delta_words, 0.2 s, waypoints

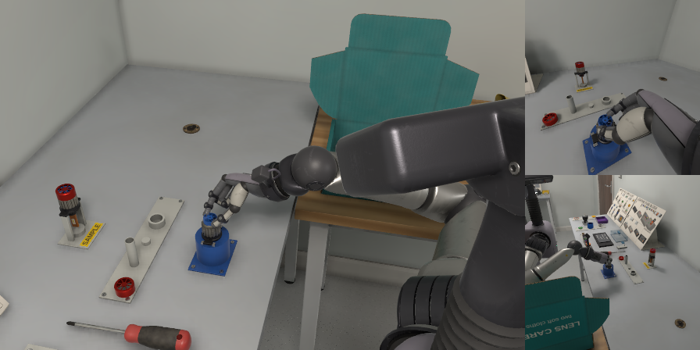R -82 566 637, -62 69 -37, -51 0 86, 11, tips 13 23 105, 13 55 106, 6 37 56, -8 35 50. Base. Camera 658, 0 60 80, 100 -1 0

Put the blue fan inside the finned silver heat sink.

R right 0 tipaway 0 close 11t500504499i500497499m500500500r500500500 B500499500
